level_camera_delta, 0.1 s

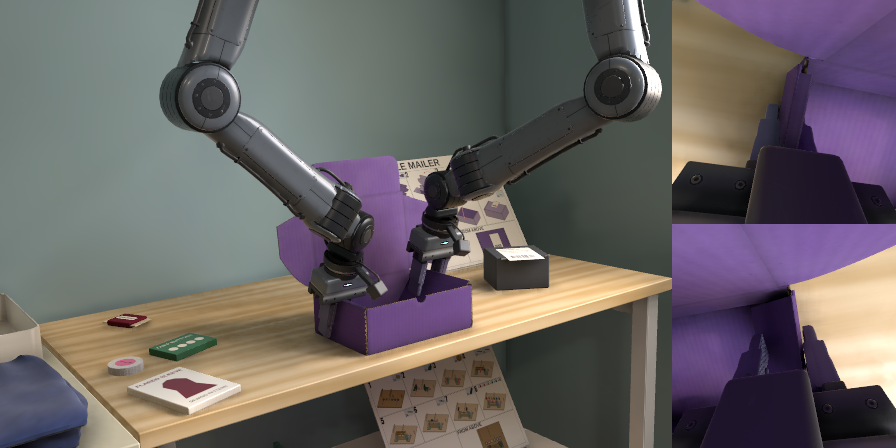R 158 387 1459, -19 94 27, 83 1 56, 39. L -28 427 1339, -20 93 30, 83 0 56, 14. Base. Camera 450, -1 17 98, 100 4 0

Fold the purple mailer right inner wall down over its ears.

R498522501502500501499 L499503501502500501496
